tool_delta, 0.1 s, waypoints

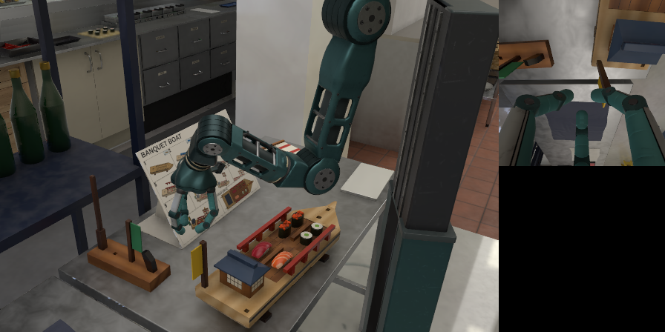R -123 605 869, -13 98 -16, 45 -9 -89, 30, tips 0 -23 152, 20 12 152, -20 12 152. Base. Camera 831, 1 46 89, 100 -2 0

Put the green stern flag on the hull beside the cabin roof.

R472453528488463592499t500500500i500500500m500500500 B500500500
